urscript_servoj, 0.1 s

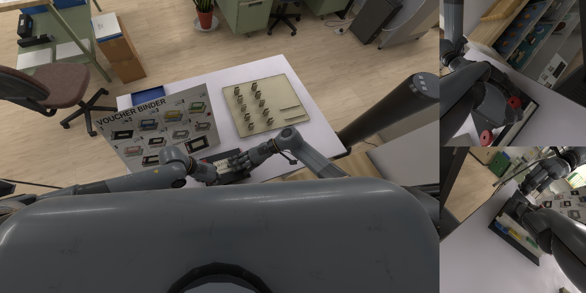R joints -1 34 -30 68 -88 69 58, 322 -156 727, -2 24 -97, -25 94 24, 27, tips 58 103 74, 33 142 98, 6 152 102, -22 143 99. L joints 10 50 -72 121 46 -44 -35, 245 37 787, -2 0 -100, 14 99 0, 23, tips 17 -27 124, 25 -66 125, 6 -68 125, -13 -41 67. Torso joints 771. Base. Head -4 68. Camera 102 -3 1501, 38 -3 -93, -7 -100 0
servoj([-0.0233, 0.5979, -0.5208, 1.1922, -1.5275, 1.2032, 1.0093]) # right
rq_move(183) # right
set_thumb([0.058, 0.103, 0.074]) # right
set_index([0.033, 0.142, 0.098]) # right
set_middle([0.006, 0.152, 0.102]) # right
set_ring([-0.022, 0.143, 0.099]) # right
servoj([0.1810, 0.8695, -1.2523, 2.1121, 0.8097, -0.7654, -0.6142]) # left
rq_move(193) # left
set_thumb([0.017, -0.027, 0.124]) # left
set_index([0.025, -0.066, 0.125]) # left
set_middle([0.006, -0.068, 0.125]) # left
set_ring([-0.013, -0.041, 0.067]) # left
set_torso([0.771])
set_base([0.000, 0.000, 0.0000])
set_head([-0.0663, 1.1855])

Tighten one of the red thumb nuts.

servoj([-0.0202, 0.6072, -0.5413, 1.2045, -1.5851, 1.1602, 1.0547]) # right
rq_move(222) # right
set_thumb([0.058, 0.104, 0.074]) # right
set_index([0.033, 0.141, 0.099]) # right
set_middle([0.006, 0.129, 0.121]) # right
set_ring([-0.022, 0.145, 0.095]) # right
servoj([0.2043, 0.8707, -1.2652, 2.1128, 0.8306, -0.7705, -0.6480]) # left
rq_move(203) # left
set_thumb([0.017, -0.030, 0.124]) # left
set_index([0.025, -0.065, 0.124]) # left
set_middle([0.006, -0.067, 0.124]) # left
set_base([0.000, 0.000, -0.0003])
